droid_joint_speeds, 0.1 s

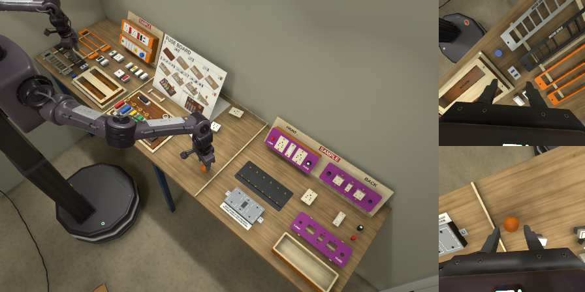R joints 99 76 -126 60 -67 15 -88, 404 -638 79, 0 0 -100, 26 97 0, 49. L joints 98 71 -108 110 -79 -1 84, 420 342 132, 0 0 -100, 70 71 0, 58. Torso joints 812. Base. Camera -47 -1122 1270, 40 35 -85, 66 -75 0

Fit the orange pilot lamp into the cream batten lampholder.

[-0.39, -0.13, -0.01, -0.12, 0.37, 0.15, 0.13, 0.55, 0.00, -0.01, 0.00, -0.01, 0.00, 0.00, 0.00, 0.47, 0.001, 0.000, 0.000, 0.00]
